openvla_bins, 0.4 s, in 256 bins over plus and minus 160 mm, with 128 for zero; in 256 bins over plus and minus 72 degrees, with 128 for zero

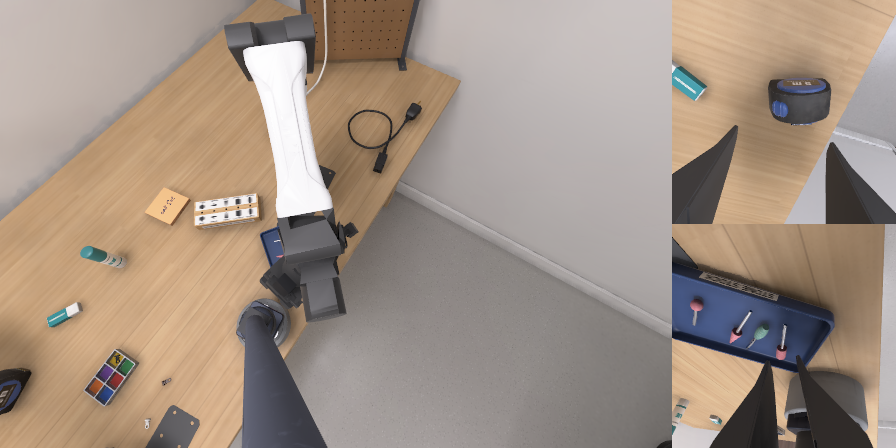R -81 96 578, -44 43 79, 71 71 0, 21. L -630 263 441, 0 37 93, -43 84 -33, 75. Camera 619, 0 -36 -93

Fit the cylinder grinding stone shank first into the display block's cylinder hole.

128 126 129 163 93 64 73 128 128 128 128 128 128 255
